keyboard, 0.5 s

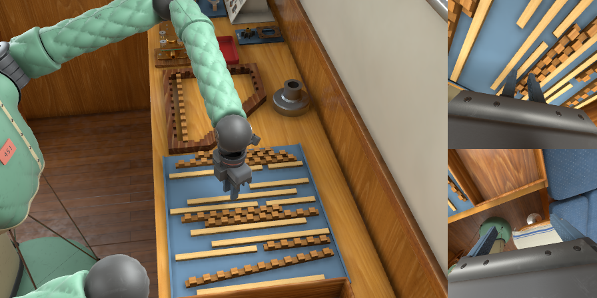R -146 797 329, 0 100 0, 2 0 -100, 110. L 19 958 816, -2 100 -1, 55 1 -83, 23. Base. Camera 1871, 0 70 71, 100 0 0

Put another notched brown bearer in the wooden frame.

L> d41 s109 e16 l1
